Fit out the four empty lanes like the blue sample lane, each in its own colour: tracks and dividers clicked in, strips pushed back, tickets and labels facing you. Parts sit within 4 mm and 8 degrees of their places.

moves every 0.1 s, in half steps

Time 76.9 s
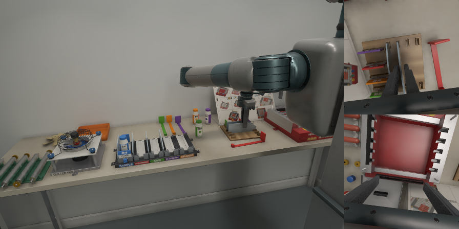C522 R683610570500600500402500482128e753529524 L597638528500600500512500401016e518553504

L499498497500502500484
hold
hold
hold
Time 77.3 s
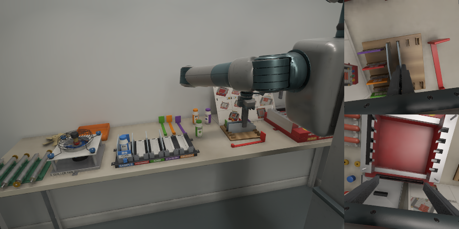C522 R683610570500600500402500482128e753529524 L597638528500600500511500401003e518553504

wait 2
L499482497
L499460497
L495424496500502500500
L484398492500506500500e479434495
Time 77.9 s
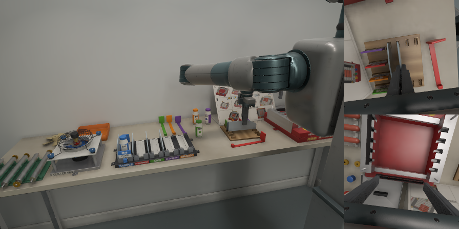C522 R683610570500600500402500482128e753529524 L597632528500600500510500401003e517549504

L457378485500516500500e453420477
L426378476500530500500e430416457
L392400464500544500500
L367426458498554499500
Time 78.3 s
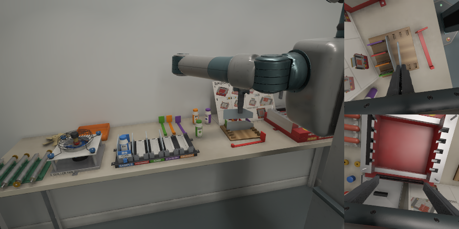C522 R683610570500600500402500482128e753529524 L586612525500600501495501400003e506536497

L350456452497562501500
L344480450499564502500e390486372
L345494448499564502500
L346498450499564502500
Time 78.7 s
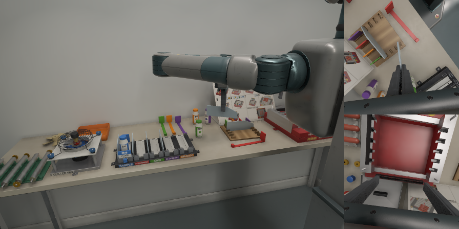C522 R682610570500600500402500482128e753529524 L560606517500600501458501409003e486532475

L346498450499564502500
L346500450499566502500
L346500450499566502500e443504353
L346500450499566502500e458500360
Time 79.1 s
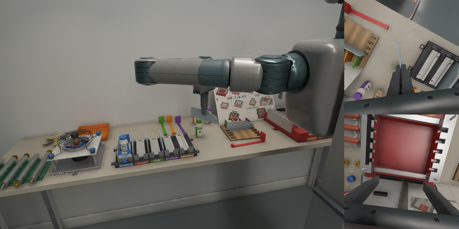C522 R682610570500600500402500482128e753529524 L533607508501600500426501432003e472534448

L348506451499564502500
L350518450499564502500
L362546454499560502500
L379572460499552502500
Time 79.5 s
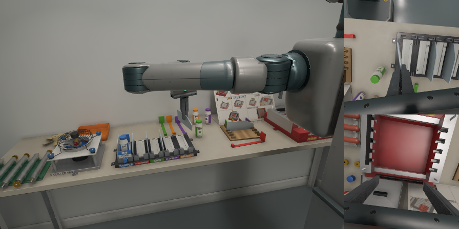C522 R682610570500600500402500482128e753529524 L509609501501600500408501460003e467535424

L414596472501538503500
L448600484501524503500
L479582493
L495556496
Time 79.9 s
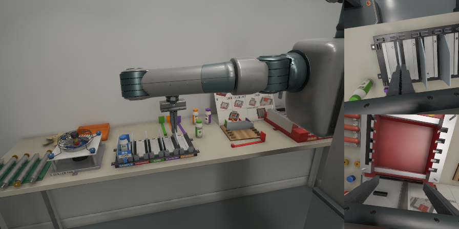C522 R682610570500600500402500482128e753529524 L494627496500600500402500482003e467539418

L501528498
hold
hold
hold
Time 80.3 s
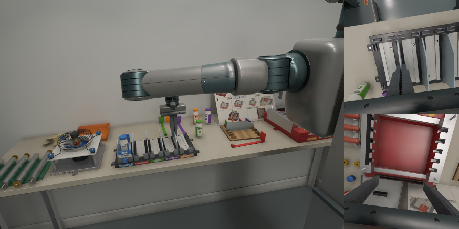C522 R682610570500600500402500482128e753529524 L494630496500600500402500482003e467540419

hold
hold
L504496499
L506496500
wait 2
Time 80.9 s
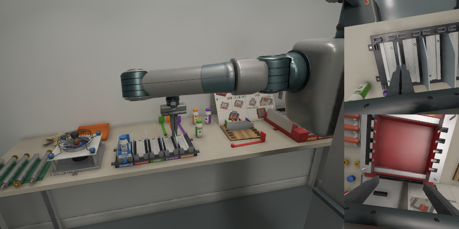C522 R682610570500600500402500482128e753529524 L494630496500600500402500482003e467540419

hold
L503500497
L505504498501500498500
L505508498
L504512499
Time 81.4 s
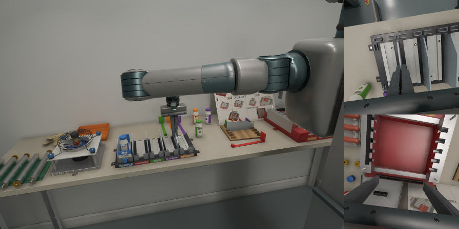C522 R682610570500600500402500482128e753529524 L495632496501600500402501482003e467540419

L503516499502500501500
L503520499
L501524498
L501526498
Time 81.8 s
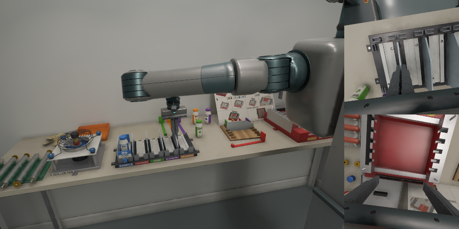C522 R682610570500600500402500482128e753529524 L495635496500600500402500482003e467541420

L503524499
L503528499e501502515
hold
hold
